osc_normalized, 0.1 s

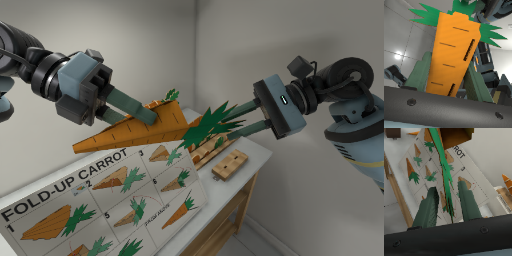R 496 -62 1132, -10 90 -43, 80 33 50, 29. L 441 94 1173, -5 -84 -54, -38 -49 79, 45. Base. Camera 191 3 1350, 81 3 -59, 4 -100 0

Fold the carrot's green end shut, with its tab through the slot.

[0.000, 0.000, 0.000, 0.000, 0.000, 0.000, 0.47, 0.000, 0.000, 0.000, 0.000, 0.000, 0.000, 0.36, 0.000, 0.000, 0.000]
